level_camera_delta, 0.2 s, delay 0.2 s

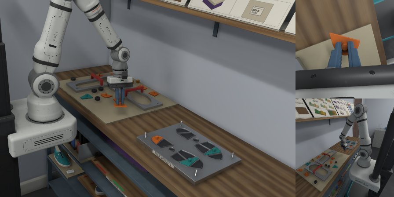R -74 664 1422, 6 99 -16, -93 -1 -38, 11. Base. Camera 763, 4 41 91, 100 -9 0

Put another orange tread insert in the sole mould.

R617492463499489500489 B500500500
